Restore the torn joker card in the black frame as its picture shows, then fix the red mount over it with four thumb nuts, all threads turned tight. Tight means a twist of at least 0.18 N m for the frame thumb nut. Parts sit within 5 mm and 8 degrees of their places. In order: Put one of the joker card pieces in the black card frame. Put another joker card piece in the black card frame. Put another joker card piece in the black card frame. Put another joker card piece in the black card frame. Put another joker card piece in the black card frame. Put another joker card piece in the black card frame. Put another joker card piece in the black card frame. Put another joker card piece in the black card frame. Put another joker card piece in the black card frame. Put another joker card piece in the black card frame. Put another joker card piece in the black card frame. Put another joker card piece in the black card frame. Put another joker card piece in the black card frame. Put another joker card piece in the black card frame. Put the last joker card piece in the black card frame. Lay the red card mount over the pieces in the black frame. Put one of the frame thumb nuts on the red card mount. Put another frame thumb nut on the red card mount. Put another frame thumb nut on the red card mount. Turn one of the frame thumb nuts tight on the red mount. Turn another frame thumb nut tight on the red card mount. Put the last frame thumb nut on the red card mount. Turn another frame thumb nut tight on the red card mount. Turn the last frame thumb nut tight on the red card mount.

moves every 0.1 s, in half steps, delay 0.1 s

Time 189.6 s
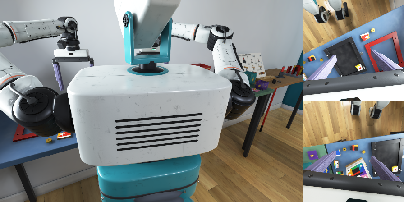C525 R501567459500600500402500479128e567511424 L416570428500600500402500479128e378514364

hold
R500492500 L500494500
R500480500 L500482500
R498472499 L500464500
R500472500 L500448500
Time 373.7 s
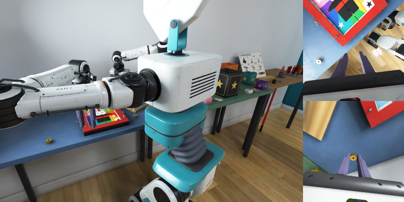C525 R448611529506595530402500518025e520532510 L429607404500600501600500492042e418544331

R452502400 L481498479
R470500407 L493500492
R484500424
R492504442
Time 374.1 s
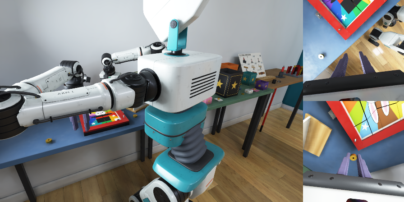C525 R439611508505595531402500517025e509534498 L425607400500600501600500491042e422546325

R498508464498498501500
R498508480
R499504494
hold
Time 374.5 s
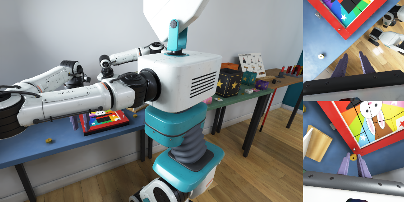C525 R438613501505595530401499517025e507534495 L425607400500600500600500491042e422546325

hold
R500502500
R500502496
R500504491
R499504489
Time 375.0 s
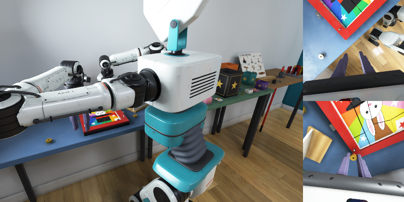C525 R438613500505595530401500517025e507534495 L425607400500600500600500491042e422546325

R499504489
R500504491
R500506491
R498506492
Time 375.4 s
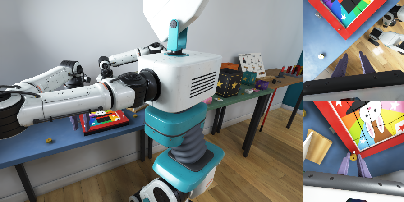C525 R438614498505595530401500517025e506534494 L425607400500600500600500491042e422546325

R499508494
R501510497
R500512500
R500512500
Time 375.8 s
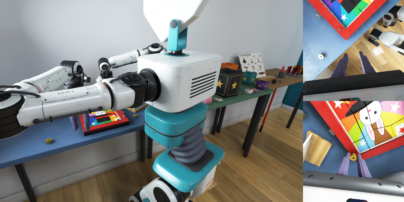C525 R437616497505595530401499517025e506535494 L425607400500600501600500491042e422546325

R499510498
R500508500
R500506500
hold
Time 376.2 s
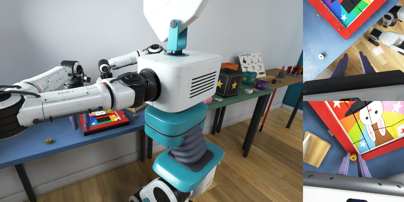C525 R437618497505595530401499516025e505537493 L425607400500600501600500491042e422546325

hold
R501502497500500500510
R501502497500500500509
hold
hold
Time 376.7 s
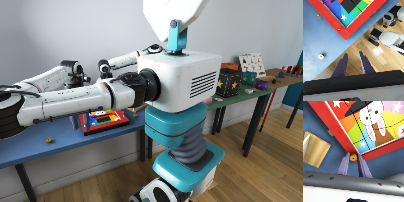C525 R437618497505595530401500516035e505537493 L425607400500600501600500491042e422546325

hold
hold
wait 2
R499492503489500501500
R499486503477500504500
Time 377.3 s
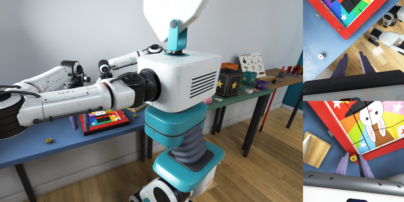C525 R437618497505596529401500516034e505537493 L425607400500600501600500491042e422546325

R500484500472502504500
R502484499472500504500
R500484500472500504500
R500484500474500503500
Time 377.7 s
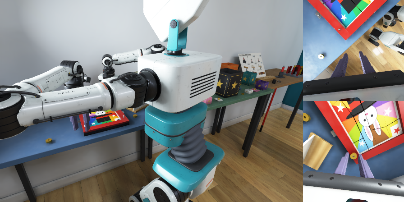C525 R437615497501600510401500517034e510537500 L425607400500600501600500491042e422546325

R500490500485500502500
hold
hold
hold
R509498511 L512500516
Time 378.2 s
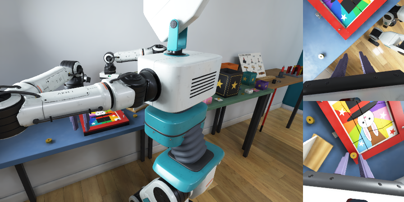C525 R437613497500600500401500517034e512538503 L425607400500600501600500491042e422546325

R519496526500498500500 L527502535
R533496546 L548504560500498500500
R544496560498496501500 L567506581e449470608
R559496579500494500500e559486551 L577508594500498500500
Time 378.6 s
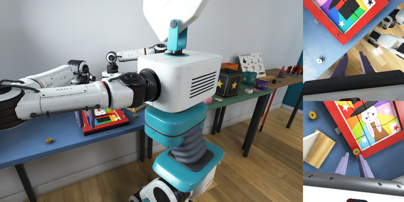C525 R441612502500600500401500516034e516537507 L431607407500600500600500492042e416544333

R570496594500494500500e567488554 L579508598500496500500
R576496602499494498500e573494551 L582508599
R577496603499494498500 L580508600502496499500
R577496603501492497500 L580508600
